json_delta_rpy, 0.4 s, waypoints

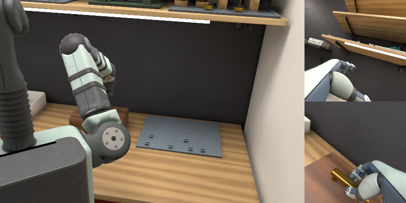R 564 -377 915, 19 22 -96, 78 -63 1, 18, tips 12 23 104, 20 54 105, 4 54 105, -8 36 47. L 541 141 1187, 17 -97 -14, -91 -10 -41, 81, tips 13 10 103, 18 -89 104, 3 -89 105, -11 -90 102. Base. Camera -529 33 1496, 76 -48 -43, -52 -86 4

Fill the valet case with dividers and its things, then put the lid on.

{"right": {"position": {"x": -5.2, "y": -8.6, "z": 40.0}, "rotation": {"roll": 0.2, "pitch": 0.4, "yaw": 0.0}, "grip": 0.53, "thumb": {"thumb_x": 0.5, "thumb_y": -13.5, "thumb_z": 0.1}, "index": {"index_x": 0.0, "index_y": 14.2, "index_z": 0.0}, "middle": {"middle_x": 0.5, "middle_y": 14.7, "middle_z": -0.5}, "ring": {"ring_x": 0.0, "ring_y": -2.1, "ring_z": 5.7}}, "left": {"position": {"x": 0.2, "y": 0.3, "z": 0.0}}, "base": {"forward": -0.2, "left": -0.1, "turn_left": 0.0}}
